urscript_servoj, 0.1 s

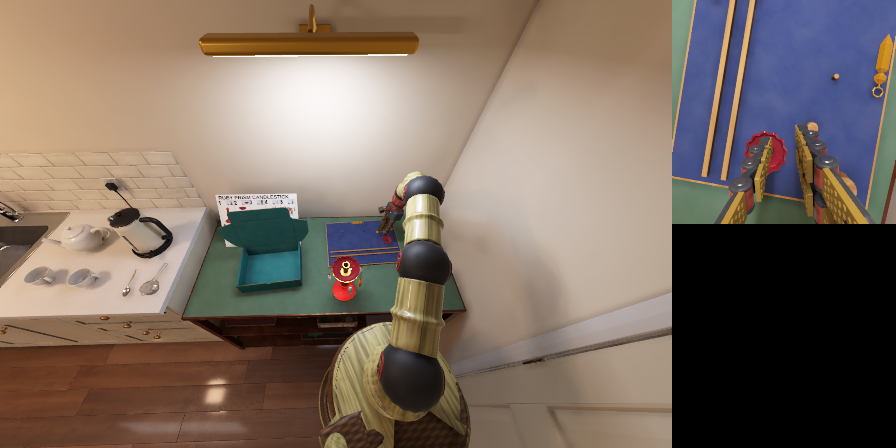R joints 35 64 13 60 12 50 52, 643 -378 84, 0 19 -98, 99 -10 -2, 26. Torso joints 414. Base. Camera 51 156 1080, 58 -24 -78, -38 -93 0
servoj([0.6153, 1.1129, 0.2315, 1.0423, 0.2120, 0.8692, 0.9101])
rq_move(205)
set_torso([0.414])
set_base([0.000, 0.000, 0.0000])

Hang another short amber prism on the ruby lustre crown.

servoj([0.5746, 1.1378, 0.2211, 1.0040, 0.0616, 0.7973, 1.0114])
set_base([0.000, 0.000, 0.0001])
